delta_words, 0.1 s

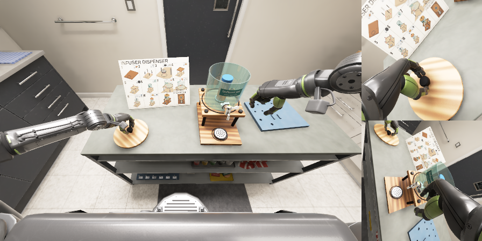R 295 326 314, 12 98 13, -71 0 71, 22, tips 15 22 124, 15 72 126, 7 44 74, -10 40 66, -22 39 60. L -287 555 381, 1 100 -2, -23 -1 -97, 33, tips 15 -23 124, 24 -71 125, 7 -71 125, -10 -41 66, -22 -39 59. Base. Head 0 52. Camera 604, 0 78 62, 100 0 0

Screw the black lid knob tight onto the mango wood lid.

R right 0 tipaway 0 open 1t500500500i500500500m500500500r500500500l500500500 L left 1 up 1 away 2 ccw 22 tipleft 1 close 1t501498500i500500500m500500500r500500500l500500500 B500500500 E500500
